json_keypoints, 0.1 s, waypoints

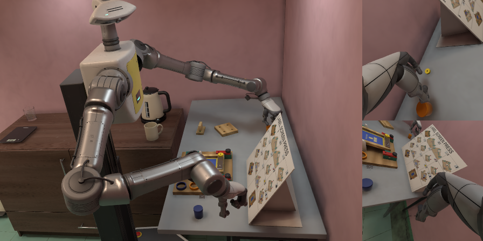R 465 -441 151, 0 -1 -100, 74 67 0, 17, tips 16 27 122, 17 75 123, 7 47 80, -11 43 71. L 745 234 82, -1 0 -100, -63 78 1, 22, tips 15 -24 122, 17 -78 123, 7 -47 80, -11 -43 71. Base. Camera 399 -1259 922, -7 89 -45, 99 3 -11
{"right": {"points": [464.6, -440.6, 271.4, 450.9, -453.7, 151.4, 478.5, -428.7, 151.3], "thumb": [15.9, 27.4, 121.8], "index": [17.3, 74.6, 123.2], "middle": [6.9, 46.9, 79.9], "ring": [-10.7, 43.4, 71.2]}, "left": {"points": [746.8, 234.1, 202.5, 731.9, 250.6, 82.7, 758.4, 217.5, 82.3], "thumb": [15.3, -23.9, 121.8], "index": [16.9, -77.9, 123.1], "middle": [6.9, -47.1, 80.2], "ring": [-10.6, -43.3, 71.0]}, "base": [0.0, 0.0, 0.000]}

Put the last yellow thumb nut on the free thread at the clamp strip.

{"right": {"points": [464.7, -440.8, 271.3, 451.3, -453.9, 151.3, 478.4, -428.4, 151.3], "thumb": [16.5, 28.0, 121.8], "index": [16.9, 74.6, 123.2], "middle": [6.9, 46.9, 80.0], "ring": [-10.7, 43.4, 70.8]}, "left": {"points": [779.6, 193.3, 162.9, 763.1, 207.1, 42.9, 795.8, 179.5, 42.9], "thumb": [15.6, -23.8, 121.8], "index": [17.4, -78.6, 123.4], "middle": [6.2, -47.3, 80.4], "ring": [-10.6, -43.7, 70.5]}, "base": [0.0, 0.1, -0.001]}
